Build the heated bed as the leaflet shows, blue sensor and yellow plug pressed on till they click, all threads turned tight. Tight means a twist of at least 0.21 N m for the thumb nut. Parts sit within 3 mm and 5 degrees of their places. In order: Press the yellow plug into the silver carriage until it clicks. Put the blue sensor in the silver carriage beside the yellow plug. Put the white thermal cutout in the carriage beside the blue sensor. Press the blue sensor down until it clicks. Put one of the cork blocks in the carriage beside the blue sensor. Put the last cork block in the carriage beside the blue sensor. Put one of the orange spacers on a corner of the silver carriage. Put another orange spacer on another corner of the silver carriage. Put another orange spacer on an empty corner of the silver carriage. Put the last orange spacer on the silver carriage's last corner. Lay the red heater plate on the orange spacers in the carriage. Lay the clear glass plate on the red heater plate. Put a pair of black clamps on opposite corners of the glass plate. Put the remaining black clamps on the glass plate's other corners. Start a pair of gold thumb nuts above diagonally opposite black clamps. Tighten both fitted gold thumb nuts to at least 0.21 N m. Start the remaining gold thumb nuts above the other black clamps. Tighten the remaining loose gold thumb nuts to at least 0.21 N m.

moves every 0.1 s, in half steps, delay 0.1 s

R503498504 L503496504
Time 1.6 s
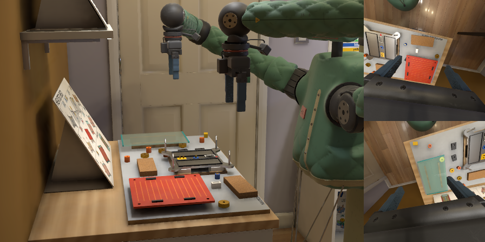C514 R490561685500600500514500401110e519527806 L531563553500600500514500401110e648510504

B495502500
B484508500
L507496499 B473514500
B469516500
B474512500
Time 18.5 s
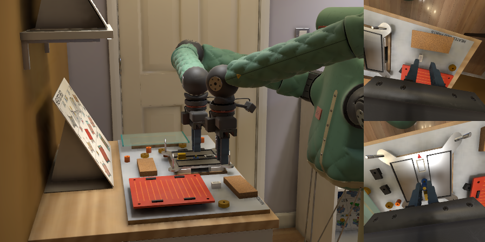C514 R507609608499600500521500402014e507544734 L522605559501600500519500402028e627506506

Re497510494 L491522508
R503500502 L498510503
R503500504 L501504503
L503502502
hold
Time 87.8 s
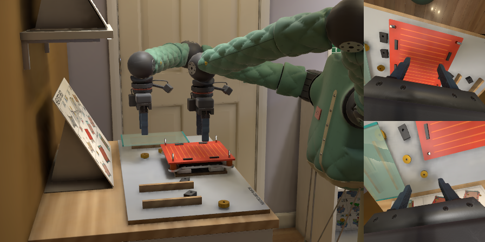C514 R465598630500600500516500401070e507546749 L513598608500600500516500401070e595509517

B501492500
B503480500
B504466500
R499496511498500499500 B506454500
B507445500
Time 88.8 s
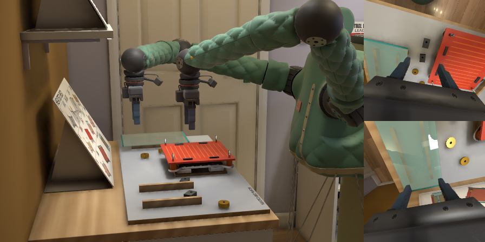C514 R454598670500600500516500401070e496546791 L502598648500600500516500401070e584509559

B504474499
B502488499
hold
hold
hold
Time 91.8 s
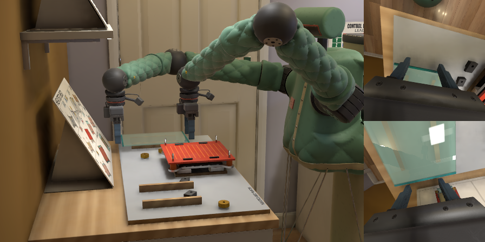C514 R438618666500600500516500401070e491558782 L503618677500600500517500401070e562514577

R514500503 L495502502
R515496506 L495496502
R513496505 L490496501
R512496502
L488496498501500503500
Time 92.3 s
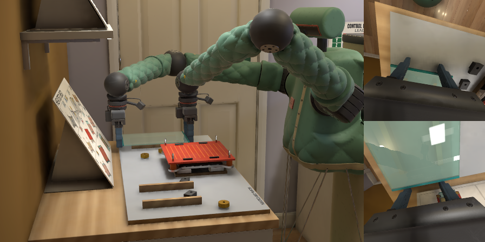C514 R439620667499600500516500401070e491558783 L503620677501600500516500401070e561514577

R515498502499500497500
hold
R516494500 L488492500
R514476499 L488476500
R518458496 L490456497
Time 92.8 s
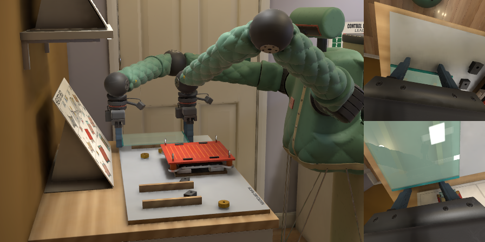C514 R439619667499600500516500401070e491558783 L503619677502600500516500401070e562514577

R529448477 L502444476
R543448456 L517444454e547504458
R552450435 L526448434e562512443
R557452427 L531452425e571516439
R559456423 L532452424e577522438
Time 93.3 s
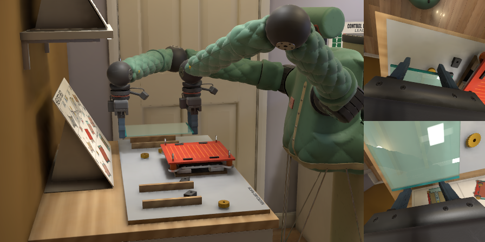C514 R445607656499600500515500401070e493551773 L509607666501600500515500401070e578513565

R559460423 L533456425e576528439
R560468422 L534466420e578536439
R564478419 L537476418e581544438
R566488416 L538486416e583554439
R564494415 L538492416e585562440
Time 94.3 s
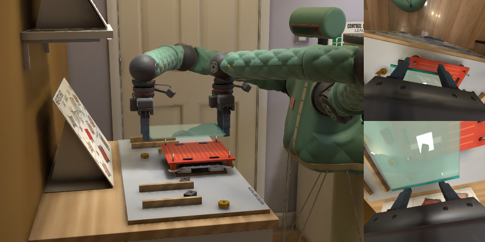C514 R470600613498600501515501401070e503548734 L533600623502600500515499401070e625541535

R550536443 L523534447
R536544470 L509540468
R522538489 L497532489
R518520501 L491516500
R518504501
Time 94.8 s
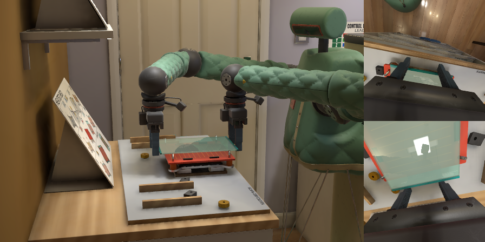C514 R475609604499600501515501401070e504553728 L539609613502600499515499401070e633552531

hold
hold
hold
hold
R519500499497496496500 L491498504503496504500
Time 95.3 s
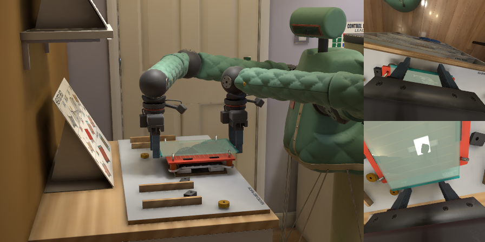C514 R475610603499600501515501401070e504553727 L539610613502600499515499401070e633552531

R521504500 L493502505
R521506500 L492502502
R519506499 L491502500
R519506499 L491504500
R519506499 L491504500
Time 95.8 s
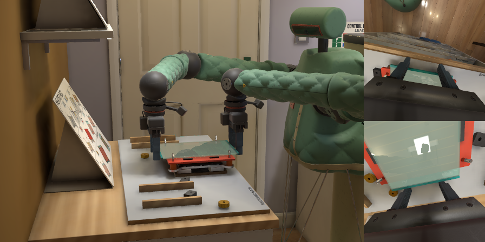C514 R476612603499600501516501401070e504554727 L539612613502600499516499401070e633553531

hold
R516498500 L490498501
hold
hold
R510498499 L496498503
R504498497 L503498502501498503500
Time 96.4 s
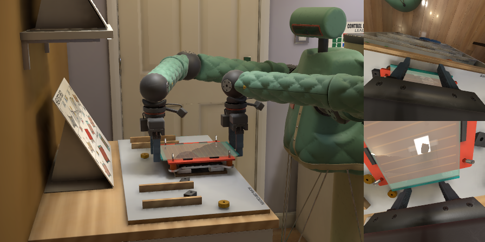C514 R476613603499600501517501401070e504555727 L539613614501600499516499401070e633553531

R497496496 L508496502
R494490499 L511494504
R497472501
R501454507499504502500 L504490505
R515446527499528502500e501470510 L503474504
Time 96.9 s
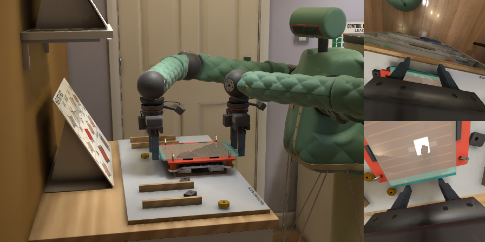C514 R475608603500600500516500401070e504553727 L541612614500600500517500401070e634554531

R527446550500556500500e494462536 L501456498499498502500
R538456567500574500500e487462555 L488442477499488502500
R541472574500576500500e484470560 L471442449500478500500
R544484577500580500500e485472567 L457456425501470498500
R544494577501578498500e489474565 L454478414500468500500
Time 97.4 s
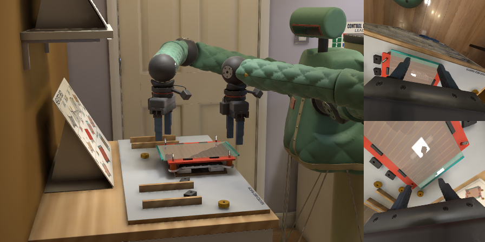C514 R484599619499600500455499411070e501541745 L535600604500600500531500405070e637554531

R544498577501578498500 L452492411500468500500
R545500578501580498500 L449496407500468500500
R545508578500580500500 L448502409497468501500e487506499
R542520572500572500500 L450510410497466501500
R530530553500546500500 L452520411497466501500
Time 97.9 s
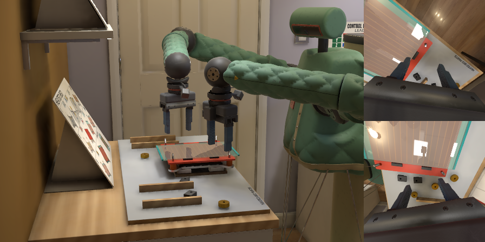C514 R495602639499600500408499461070e499532765 L521600579500600501558500418070e637557530

R517536530501520498500 L452524411497468501500
R508524514 L452526413497468501500
L451528412499468502500
R503496504 L455526417499470502500
L459520426497474501500e465486505
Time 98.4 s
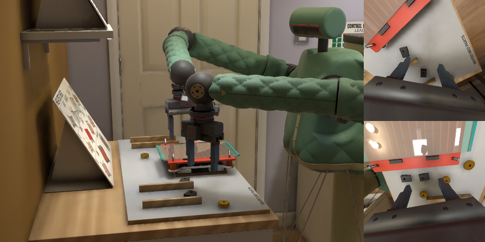C514 R497607642500600501405500470070e499533768 L508608556500600501579500438070e633555531

L467514440497484501500
L476510461
L488504480499498502500
hold
hold
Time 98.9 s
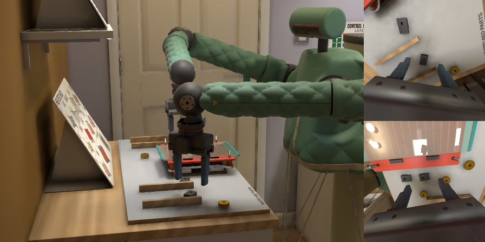C514 R497607643500600501405500470070e499533768 L503611546500600500583500445070e629553531

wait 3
L501496503
hold
L503494504
hold
hold
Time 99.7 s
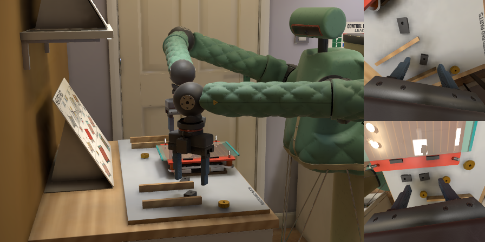C514 R497607643500600501405500470070e499533768 L503611546500600500583500445070e629553531

L501496503
R502498501498500499477 L501496503500500500466
hold
R501498503 L503498502
R501498503 L503500502
R503508502 L503508504
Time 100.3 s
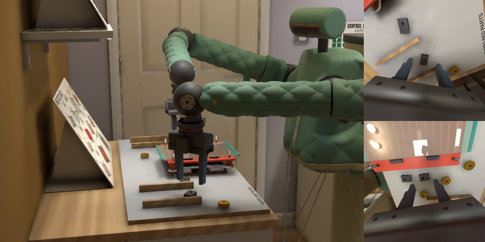C514 R497607642500600500405500470047e498533768 L503611546500600500583500445037e629553531

R503522502 L503524504500496500500
R502536501e494522483 L503536504500492500500
R502544501 L503536504500492500500
R502542501 L503522504
R503534502 L503508504
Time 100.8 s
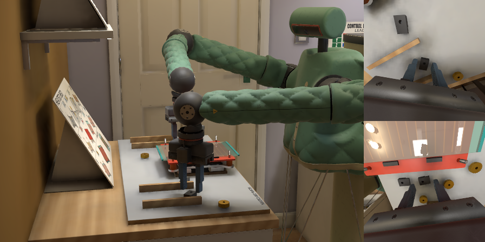C514 R498616642500600500405500470047e497537767 L503619547500600500586500449036e628555531

R503518504
R503506504
L502494501
hold
hold
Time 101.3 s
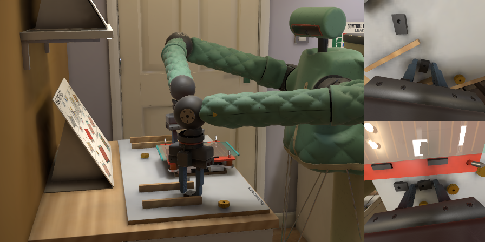C514 R498620642500600500405500470047e497539767 L503620547500600500586500449036e628555531

R501498503500500500460 L503496504500500500464
R501496503500500500460
R501496503499500502460
R502496501499500502468 L502496501
hold
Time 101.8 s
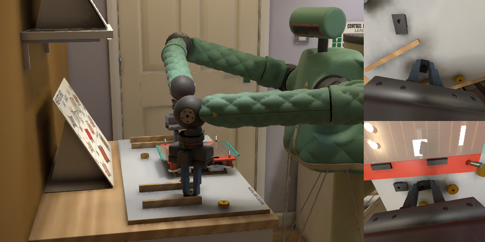C514 R497620642500600500405500470031e497539767 L503620547500600500586500449021e628555531

hold
R501488503 L503486502
R503470504 L503468502
R502454501500484500500 L506456510500516500500
R499446497500454500500 L515452522498544499500e495496502
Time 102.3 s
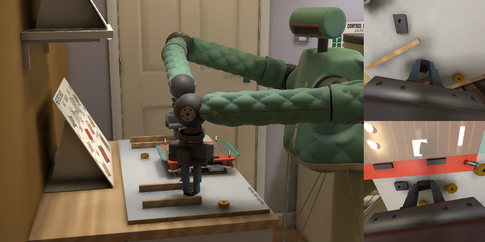C514 R497616642500600500405499469031e497537767 L503616547500600500585500448021e629554531

R495444493500432500500 L523458533498566499500
R491446488500424500500 L527466538500574500500
R485450482500422500500e500514472 L528472544500574500500
R482456476500424500500e500516463 L531478547501572498500
R476462470500424500500e500522456 L532480545501572498500
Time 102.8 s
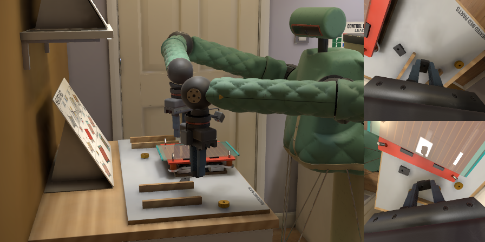C514 R494603639500600500443500418031e497538765 L509608556500600499540500408021e633556531

R471470465500424500500e500528452 L532480545500572500500
R471478463500424500500e500532447 L533480548500574500500
R470484460500424500500e502532444 L533480548500574500500
R471496465500440500500 L531480547501572498500
R476512470499468502500 L531480547501572498500
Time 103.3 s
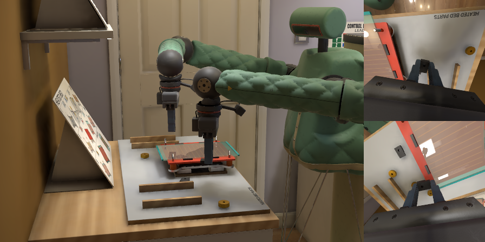C514 R486597628501600500508500400031e497543754 L517603568499600500473499404021e637559530

R483516481 L531480547500572500500
L533480548500574500500e501510498
L533478548500574500500
L531482547500572500500
L531482547500572500500
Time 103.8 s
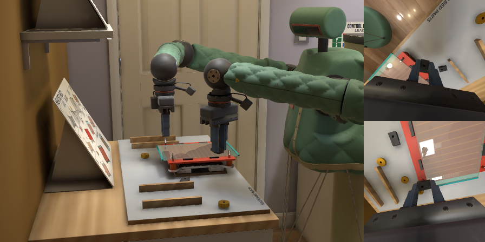C514 R483600625500600500516500401031e498545751 L525599580500600500419499442021e639561530

L533486548501572498500
L530494544501556498500
L524510534500528500500
L515514522
L508506511
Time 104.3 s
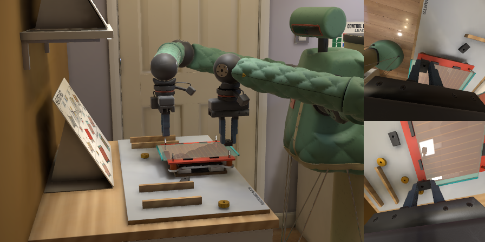C514 R483600625500600500516500401031e498545751 L532599590500600500401500484021e641561529

hold
hold
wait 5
R502498501 L503498504
R502500501 L503502504
R502502501500502500500 L502504501
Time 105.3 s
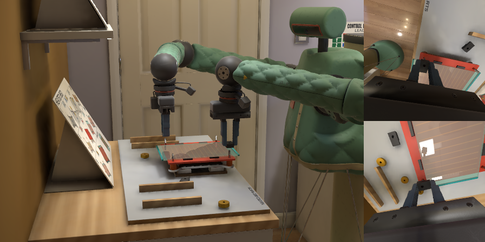C514 R483600625500600500516500401031e498545751 L532600591500600500401500484021e641561529

R501504503500504500500 L502504501
R501504503 L503504504
R501506503 L503506504
R501506503 L501506503
R502506501 L502506501
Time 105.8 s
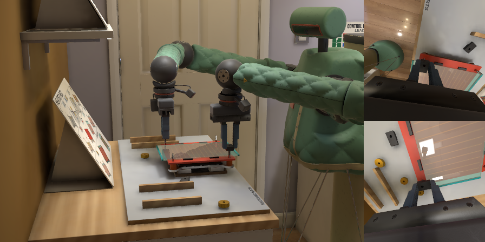C514 R483602625500600500514500401031e497547751 L532602591500600500401500484021e641562529

R502508501 L503508502
R502508501 L503510504
R503508504 L501508503
R503506504 L501506503
R503508504 L503506504
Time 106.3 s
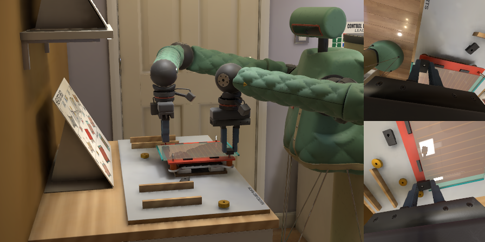C514 R483605625500600500514500401031e497548751 L532605591500600500401500484021e641563529

R503506504 L503506502
R503508504 L502508501
R503508504 L502512501
R503508504 L502512501
L502502501
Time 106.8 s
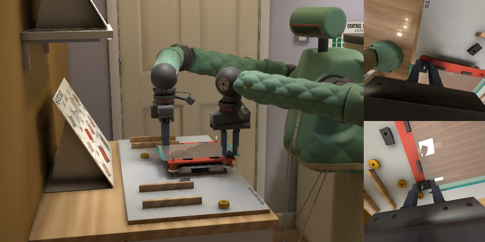C514 R483608625500600500514500401031e496550751 L532608590500600500401500484021e641564529

L503498502500498500500
hold
L501498503500500500500
R503498504501500498515 L501498503500500500511
hold
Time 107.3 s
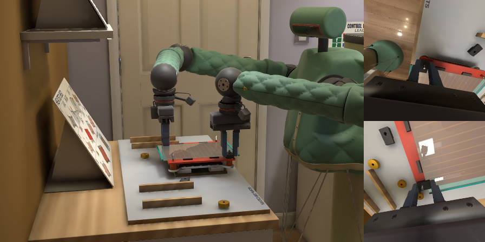C514 R483608625500600500514500401036e496550751 L532608590500600500401500483021e641564529

R503496504500500500500
hold
hold
hold
R502488501 L503486502
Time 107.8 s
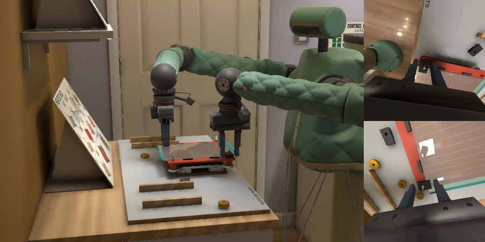C514 R483608625500600500514500401046e496550751 L532608590500600500401500483032e641564529

R502468501 L503468502
R508454507500512500500 L487454495500506500500e483482502
R521456516500536500500 L455456477500520500500
R532470525500556500500 L427472463500532500500
R539486529500564500500e504476514 L413496455500538500500
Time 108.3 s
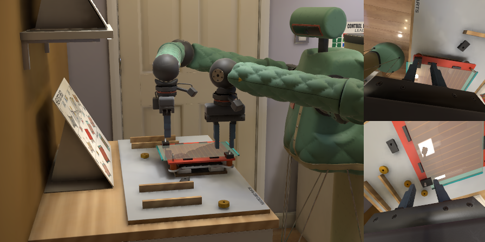C514 R487600627500600500491500400046e497544754 L524600586500600501400500496032e636557530

R542496531500570500500e505474516 L407512450499540502500
R545502530500570500500 L409518449499540502500
R547504531500572500500 L420518455499532502500
R546506533500574500500 L437514465499518502500
R542506531500572500500 L462508478499506502500
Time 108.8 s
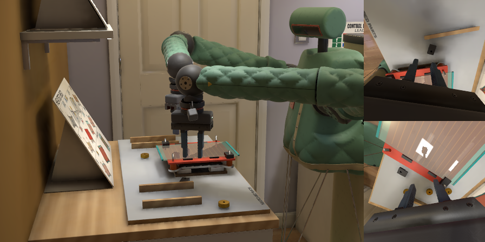C514 R498601635500600500432500426046e498535762 L501605573501600501403500525032e622547534

R544508532500572500500 L483502490499502502500
R544508532500570500500e508476511 L497500501
R544510532500570500500e509472508 L503500504
R542512528500556500500 L503502502e488506500
R535518524500528500500 L502502501e488506500
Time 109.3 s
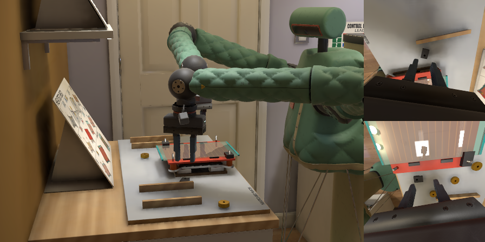C514 R509604642499600500402499480046e501527767 L499606572500600500404500526032e620547534

R524518518 Le487502502
R512508511 L501500503
hold
hold
L502498501
R502496501
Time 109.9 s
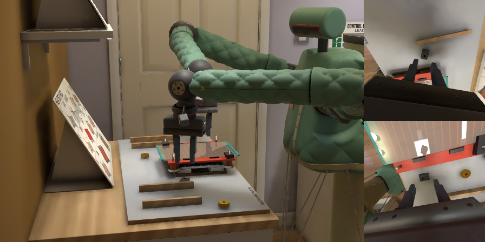C514 R512607645499600500401499483046e501527769 L499607572500600500404500526032e620547534

R502496501500502500500
hold
hold
R501514503 L503512504
R502534501 L503532502
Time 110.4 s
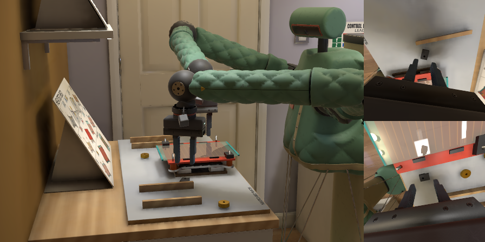C514 R512607645499600500401499484046e501527768 L499607572500600500404500526032e620547534

R502546501 L502546501
R502548501 L500546500
R502538501 L501536503
R503524502 L503524504
R503512504 L503510502
